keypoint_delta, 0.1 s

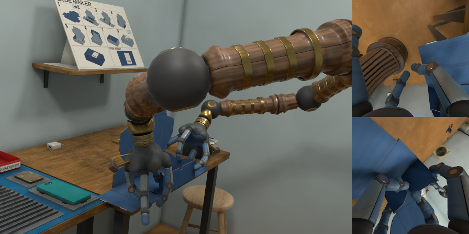R 63 459 1334, -40 61 -68, -32 -79 -52, 12, tips 0 -18 170, 74 2 180, 1 13 166, -88 0 182. L -13 482 1016, 24 97 -1, -97 24 7, 11, tips 0 15 179, 140 0 161, 0 -15 179, -140 3 161. Base. Camera 1309, 2 21 98, 99 -11 0

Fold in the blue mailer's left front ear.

R500503500497496498500504503t502501500i469495496m501498499r522497501 L479497463496501510505498514t500500500i500500500m500500500r501500501 B500500500
